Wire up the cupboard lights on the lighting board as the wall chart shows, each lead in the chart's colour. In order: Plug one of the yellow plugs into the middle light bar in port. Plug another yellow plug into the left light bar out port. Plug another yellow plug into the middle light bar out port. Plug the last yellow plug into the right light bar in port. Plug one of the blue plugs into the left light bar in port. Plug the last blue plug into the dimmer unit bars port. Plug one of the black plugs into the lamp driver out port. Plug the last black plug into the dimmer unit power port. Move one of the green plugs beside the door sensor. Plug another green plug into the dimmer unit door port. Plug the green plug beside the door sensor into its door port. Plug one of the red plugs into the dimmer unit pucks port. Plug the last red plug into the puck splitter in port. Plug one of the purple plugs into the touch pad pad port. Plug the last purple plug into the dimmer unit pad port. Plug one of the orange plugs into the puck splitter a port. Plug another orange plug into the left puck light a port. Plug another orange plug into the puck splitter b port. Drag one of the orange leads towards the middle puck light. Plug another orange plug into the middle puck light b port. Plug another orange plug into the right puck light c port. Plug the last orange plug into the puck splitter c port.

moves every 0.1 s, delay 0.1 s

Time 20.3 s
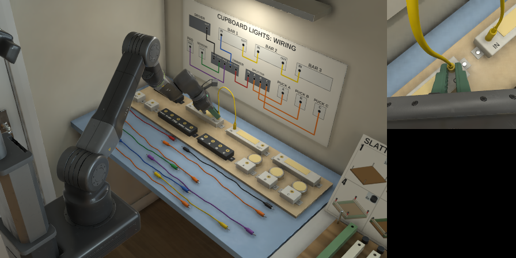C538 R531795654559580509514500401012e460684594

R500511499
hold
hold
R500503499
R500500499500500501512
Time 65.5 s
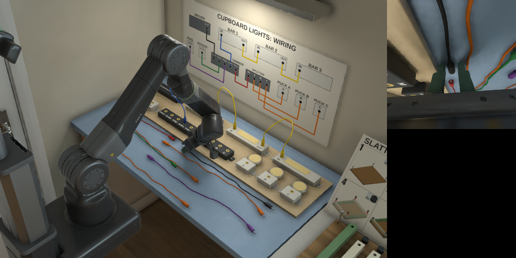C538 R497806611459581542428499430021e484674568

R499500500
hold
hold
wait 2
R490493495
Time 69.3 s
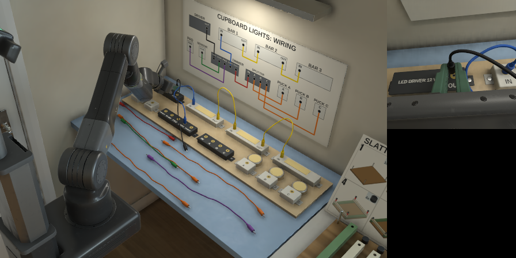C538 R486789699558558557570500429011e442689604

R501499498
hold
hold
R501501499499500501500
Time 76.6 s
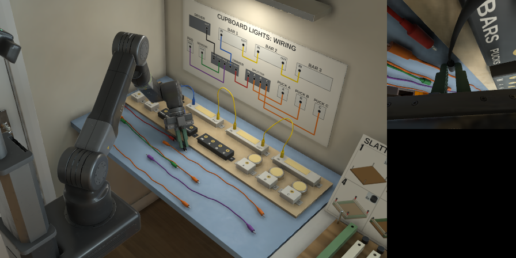C538 R496805613522579442593500536012e451686600

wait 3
R496489503
R491478509501501500500
R484470518503505501500
R478469525506512502500
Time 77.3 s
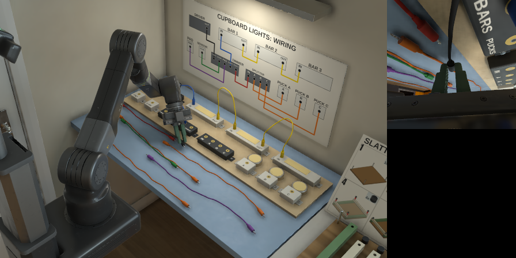C538 R492797617520580443594500533012e448682598

R472475532511520502500
R469481536515527502500
R471486534518529502500
R474489530521528500500
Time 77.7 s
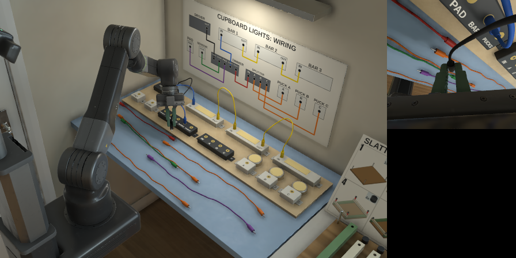C538 R481789631503589454600498503012e445678596

R476491525523526497500
R478491522524525495500
R479492520525524493500
R480492519525522490500
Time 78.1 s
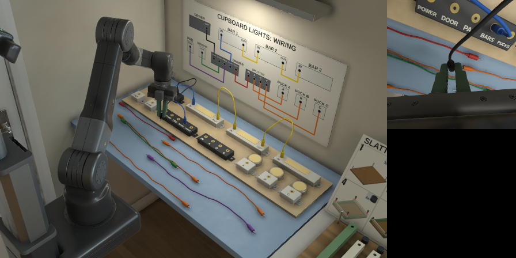C538 R471785642496599487594499465012e441668588

R481493519525521486500
R483494519524520484500
R488495517520516486500
R493497516515512488500
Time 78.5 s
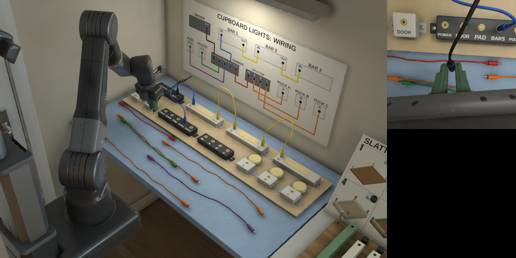C538 R463783650518596520578499438012e431659581

R497499515513510489500
R500500514513510488500
R506501512512510488500
R511502512512510488500
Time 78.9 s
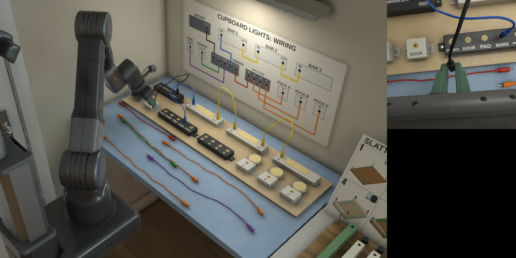C538 R462783657538586533567499426012e426660582

R515503513511510487500
R521505515510509488500
R525508517509508489500
R521513512
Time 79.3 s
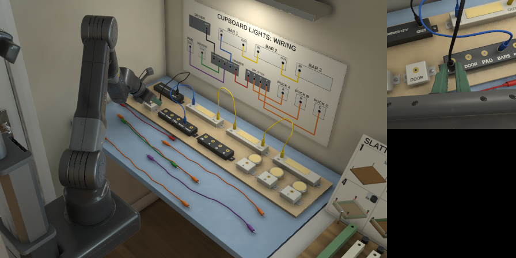C538 R470785663558573538556499417012e429666589

R512514506502501498500
R505508501
R501502499
hold
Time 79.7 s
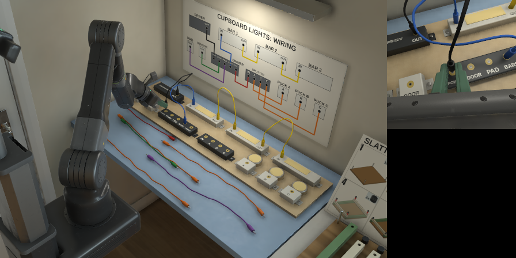C538 R474790666561569539554500416012e433673595

hold
hold
R500501499500500501500
R500502499499500502500
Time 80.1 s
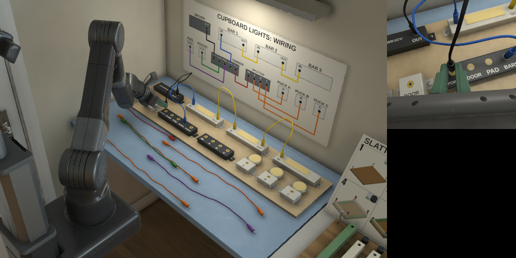C538 R474790666561569539554500416012e433673595

R501503499
R500504499
R500504499
R500503499
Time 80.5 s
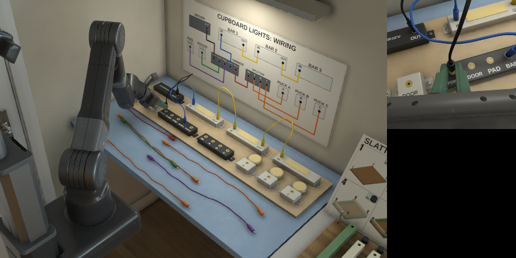C538 R474792666560571538554500416012e433674595

R500504498
R500506499
R500508499
R500509498
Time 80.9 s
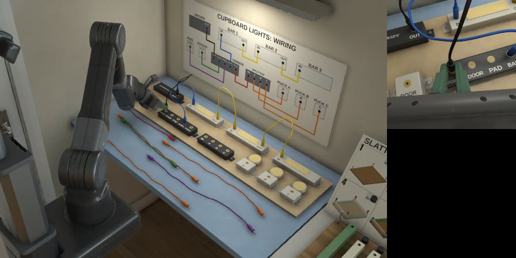C538 R474794666560570538553500415012e434676597

R500509499
R500512499
hold
R501509499
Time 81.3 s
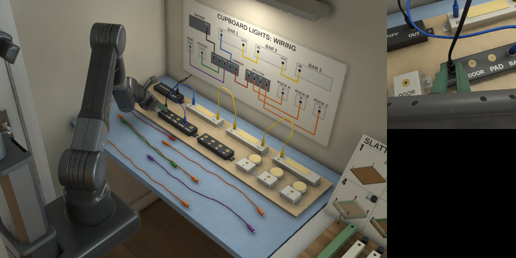C538 R474795666561569539553500415012e434677597

hold
hold
R501503499500500501500
R500498499500500500510
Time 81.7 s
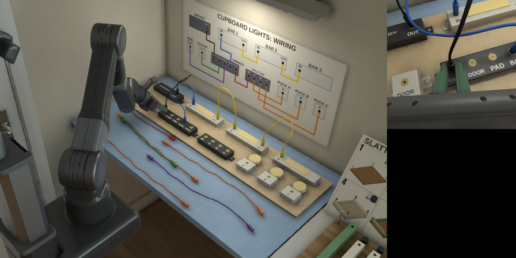C538 R474796666561570539554500416012e434677598

R500497499500500499509
hold
R500497499
hold
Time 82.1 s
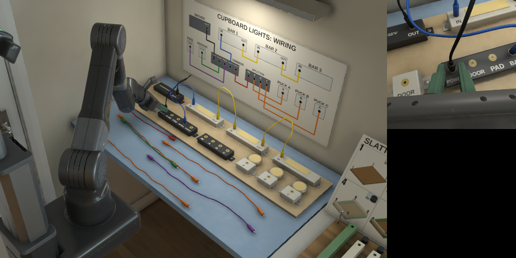C538 R474795666561569539553500416021e434677598

R500498499500500501500
hold
R501498499
hold
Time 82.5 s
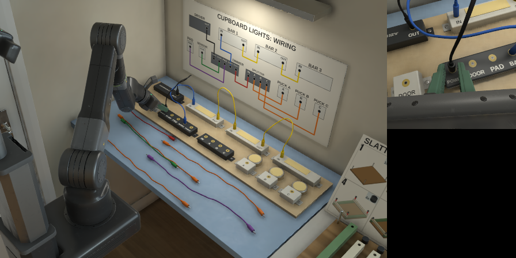C538 R474795666561570538553500416021e434677597

R501498499500500500479
hold
hold
hold
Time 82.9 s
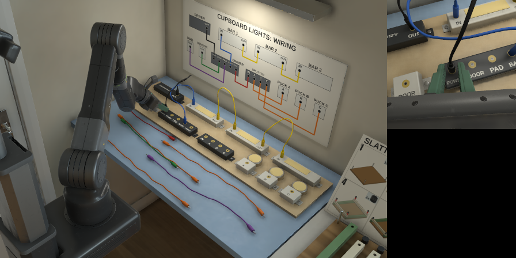C538 R474795667561570538553500416012e434676597

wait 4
R500503498
R500505498
R500507498
R500507499
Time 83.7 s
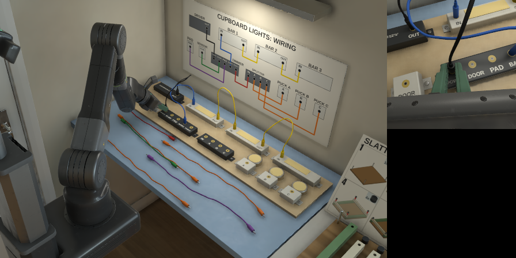C538 R474795667561569539553500416012e434677597

R500508499
hold
R500509499
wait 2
R500504499
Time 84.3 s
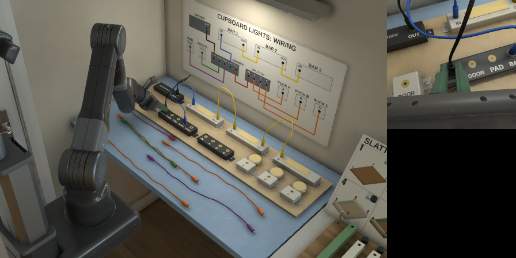C538 R474795666562568539553500415012e434677598

R500500499499500502512
R500499499
hold
hold
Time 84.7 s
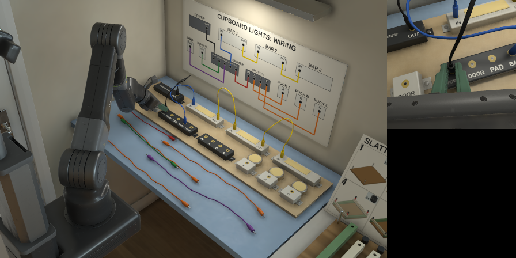C538 R474795666561569538553500415012e434677597

R500499498
hold
R499497497
R491488493
